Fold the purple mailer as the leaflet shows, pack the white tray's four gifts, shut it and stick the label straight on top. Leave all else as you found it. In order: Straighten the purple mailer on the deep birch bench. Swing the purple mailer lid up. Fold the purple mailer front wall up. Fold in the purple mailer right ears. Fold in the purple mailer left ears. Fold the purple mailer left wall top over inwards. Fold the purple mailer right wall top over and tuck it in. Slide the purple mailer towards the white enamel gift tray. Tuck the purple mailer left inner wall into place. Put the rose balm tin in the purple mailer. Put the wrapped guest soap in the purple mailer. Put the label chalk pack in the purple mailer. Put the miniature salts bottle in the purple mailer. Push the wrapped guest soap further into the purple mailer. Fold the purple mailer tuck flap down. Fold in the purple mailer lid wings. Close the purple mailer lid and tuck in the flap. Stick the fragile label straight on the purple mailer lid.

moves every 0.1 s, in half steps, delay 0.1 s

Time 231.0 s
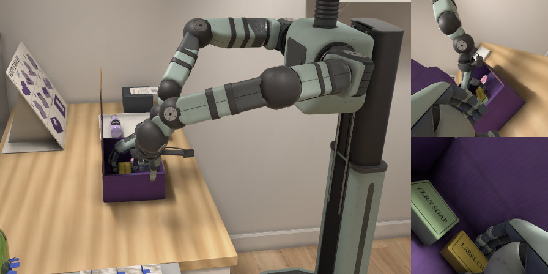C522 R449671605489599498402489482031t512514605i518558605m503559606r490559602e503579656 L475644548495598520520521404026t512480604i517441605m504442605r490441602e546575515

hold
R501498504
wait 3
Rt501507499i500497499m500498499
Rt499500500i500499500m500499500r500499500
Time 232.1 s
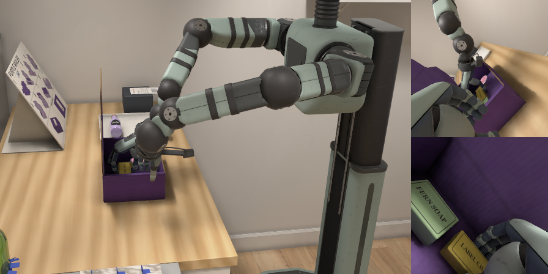C522 R449671605489599498402489482035t512512605i518560605m503560606r490560602e503579656 L475644548496598520520521404026t512480604i517441605m504442605r490441602e546575515

Rt500495500i500505500m500505500r500505500
Rt500494499i500509500m500510499r500510500
Rt501492499i500512500m500512499r500511500
Rt501493500i500510500m500510500r500511500
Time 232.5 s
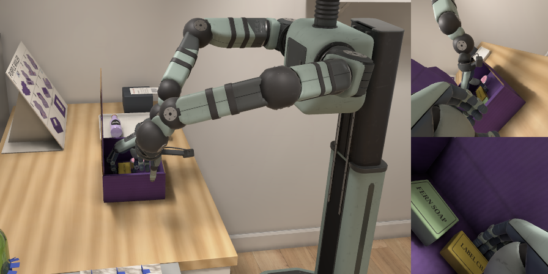C522 R449671605489599498402489482050t512507604i518569605m503569605r490569603e503579656 L475644548496598520520521404026t512480604i517441605m504442605r490441602e546575515

Rt501496500
Rt500499500i500503500
hold
hold
R502484503
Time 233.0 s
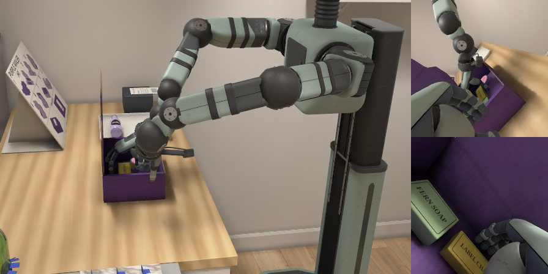C522 R449671605489599498402489482059t513503604i518575605m503575606r490576603e503579656 L475644548496598520520521404026t512480604i517441605m504442605r490441602e546575515

R502456503
R508428504
R518410505e504442519
R524406517e506438533
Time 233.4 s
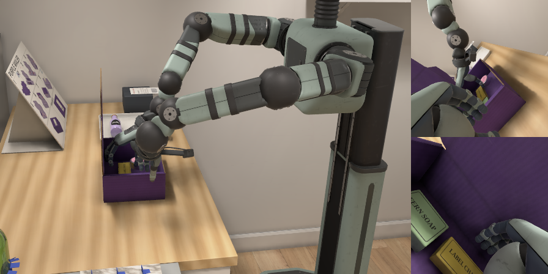C522 R450658605489599498402489482059t513503604i518575605m503575606r490576603e503569660 L475644548496598520520521404026t512480604i517441605m504442605r490441602e546575515

R522412538500500497500e508438546
R511434564501500494500e508450563
R496466588503500493500e506472579
R487488602501500492500
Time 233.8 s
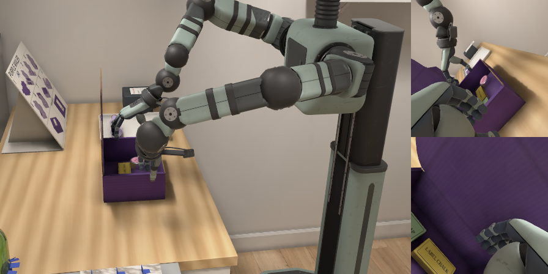C522 R453644617492600499402492482059t513503604i518575605m503575606r490576603e505558673 L476644548495598520520521404026t512480604i517441605m504442605r490441602e546576515

R483496608500500493500
R484500606501500492500
R486500608501500492500
R484502606503500490500
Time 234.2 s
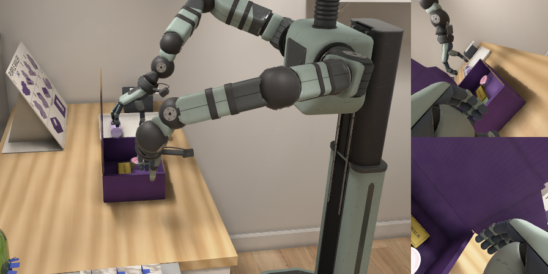C522 R450644637497600500402497482059t513503604i518575605m503575606r490576603e508557691 L475644548496598520520521404026t512480604i517441605m504442605r490441602e546576515

R482506606504500488500
R478508604504500485500e512520552
R477512602503498483500e509520540
R475516603503498480500e505518524
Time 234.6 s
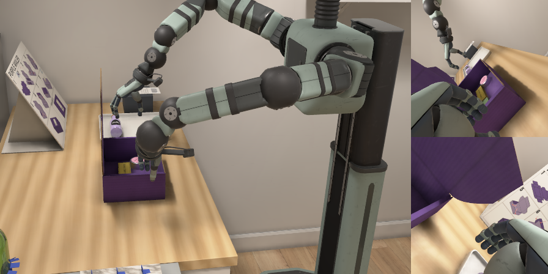C522 R445646662509600502402509481059t513503604i518575605m503575606r490576603e512559703 L475643548496598520520521404026t512480604i517441605m504442605r490441602e546575515

R475514603503498480500
R475514601503498480500
R475516601505498479500
R482510579504498485500
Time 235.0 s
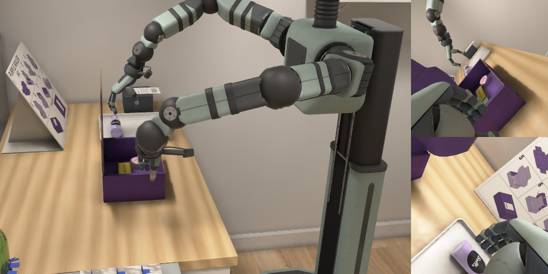C522 R440649681522598504404522480059t513503604i518575605m503575606r490576603e511563705 L475644548496598520520521404026t512480604i517441605m504442605r490441602e546576515

R493504539
hold
hold
hold
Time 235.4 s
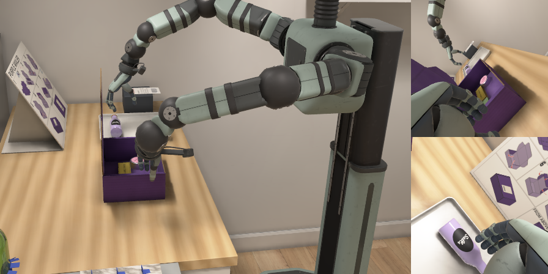C522 R439650689526596506406527480059t513503604i518575605m503575606r490576603e510564704 L475644548496598520520521404026t512480604i517441605m504442605r490441602e546575515

hold
hold
R502500496
hold
hold
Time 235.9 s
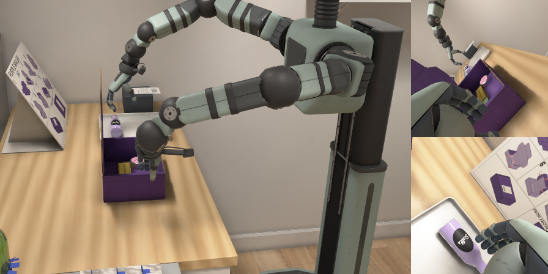C522 R439650688526596506406527480059t513503604i518575605m503575606r490576603e510564704 L475644548496598520520521404026t512480604i517441605m504442605r490441602e546576515

hold
R480526492
R458556486
R460568484
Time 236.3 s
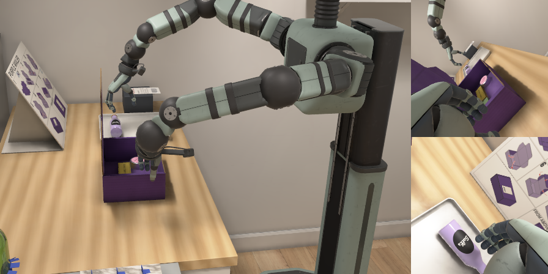C522 R436654687526596506406527480059t513503604i518575605m503575606r490576603e506570698 L476643548495598520520521404026t512480604i517441605m504442605r490441602e546576515

R473560490500500500500
R490552497
R501544502
R506524501
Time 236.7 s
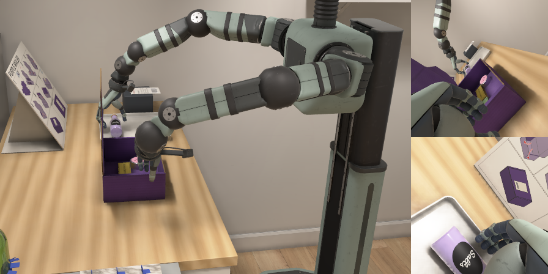C522 R430667686527596506406528480059t513503604i518575605m503575606r490576603e503581692 L475644548496598520520521404026t512480604i517441605m504442605r490441602e546575515

R503508500
R502502499
Rm501504499
hold
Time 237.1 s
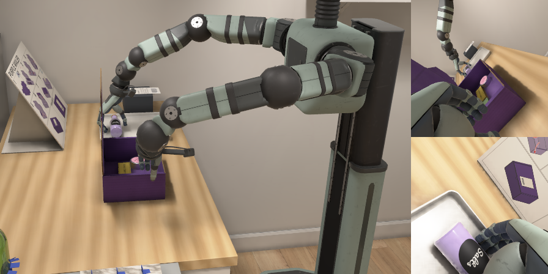C522 R430669686526596506406527480057t513503604i518575605m503572606r490576603e503582692 L475643548495598520520521404026t512480604i517441605m504442605r490441602e546576515

Rm501506499
Rt500503500i500498500m501500500r500499500
Rt500507500i500495500m500496500r500496500
Ri500494500
Rt500506500i500495500m500495500r500496500
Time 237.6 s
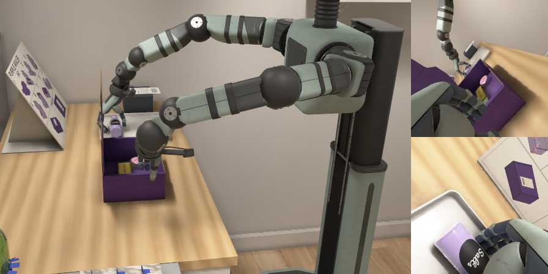C522 R430669686526596506406527480049t513509604i518571605m504569605r490573603e503582692 L475644548496598520520521404026t512480604i517441605m504442605r490441602e546576515

Rt500505500i500495500m500495500r499496500
Rt500504500i500495500m500495500r499496500
Rt500504500i500495500m500496500r500495500
Rt500504500i500495500m500496500r500495500
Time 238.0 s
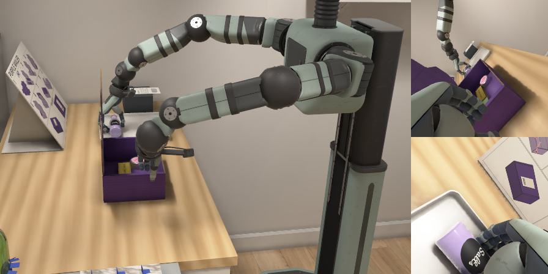C522 R430669686526596506406527480039t513513604i518565605m504563605r489568603e503582692 L475643548495598520520521404026t512480604i517441605m504442605r490441602e546575515

Rt500504500i500495500m500496500r500495500
Rt500499500i500495500m500501500r500494500
Rt500502500i500499500m499500500r500493499
Rt500508499i499498499m500499499
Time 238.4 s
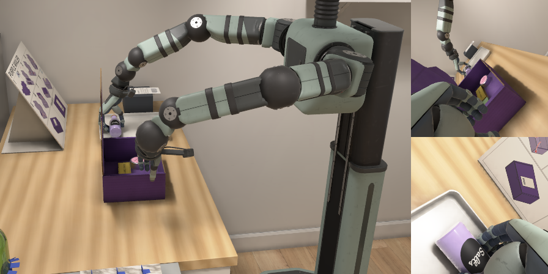C522 R430669686526596506406527480037t513512604i518562605m503563605r489562603e503582692 L475644548496598520520521404026t512480604i517441605m504442605r490441602e546575515

Rt501514498i499496499m500496499r500498499
Rt501514498i500494499
Rt500513498i500493499m500496500
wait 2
Rm500496499
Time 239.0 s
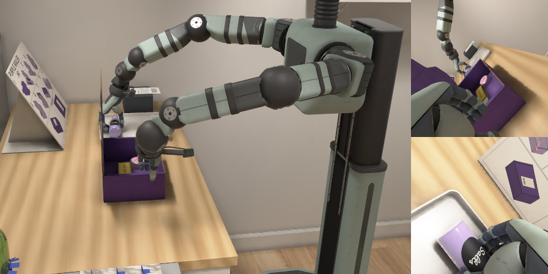C522 R430669686526596506406527480034t513515604i518562605m503562605r489562602e503582692 L475644548496598520520521404026t512480604i517441605m504442605r490441602e546575515

Rt499513498
hold
hold
hold
R504496502
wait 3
R505458497
